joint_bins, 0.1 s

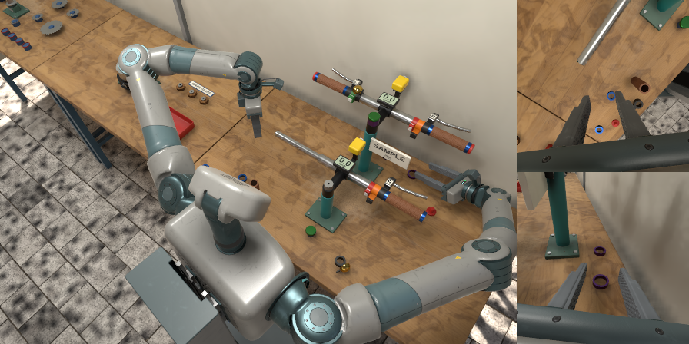R joints 87 28 -125 53 12 54 -109, 791 -107 72, 14 90 -40, 99 -16 -3, 56. L joints 132 66 -115 130 -69 91 22, 429 345 259, 0 0 -100, -61 -79 0, 44. Torso joints 711. Base. Camera -108 -372 1279, 34 47 -82, 73 -68 -9

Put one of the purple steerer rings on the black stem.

128 128 128 129 128 127 128 112 128 128 128 128 128 128 128 87 128 128 128 128
